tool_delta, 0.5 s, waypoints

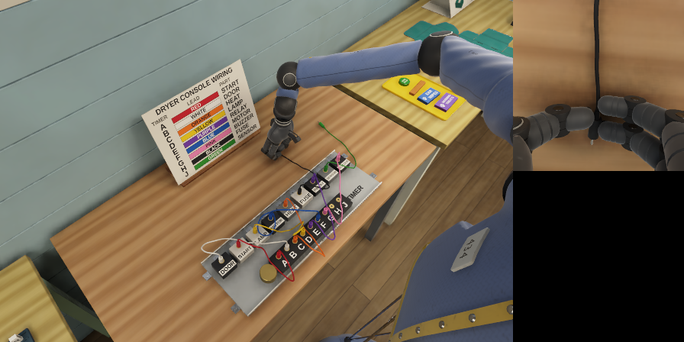R 64 1027 863, -7 100 4, -72 -2 -69, 3, tips 0 -16 159, 15 9 160, -15 11 160. Base. Camera 1031, -1 80 60, 100 2 0

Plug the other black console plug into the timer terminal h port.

R498502475501501500497t500505497i500497498m500494497 B500500500
